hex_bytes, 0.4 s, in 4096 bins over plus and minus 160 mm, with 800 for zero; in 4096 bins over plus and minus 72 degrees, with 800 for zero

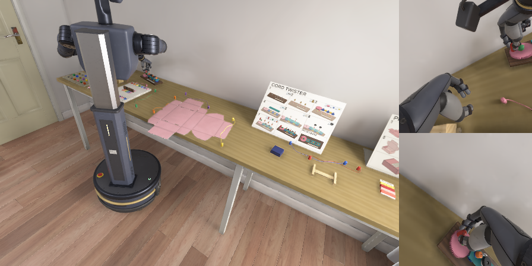R -440 665 1828, 0 100 0, 51 0 86, 9, tips 15 34 125, 24 58 126, 6 57 126, -10 41 66, -21 39 60. L -665 630 1806, 0 100 0, -29 0 -96, 22, tips 15 -28 124, 24 -65 125, 7 -65 125, -10 -40 66, -22 -39 60. Base. Camera 723, 5 59 81, 100 -8 0

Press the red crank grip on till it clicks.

80B7DE804800800800FFF80683D7EB7F87D57F28017D37E88008007CA8048067E0800800800800800800C42800800800800800800800800800800800800800800800800800800
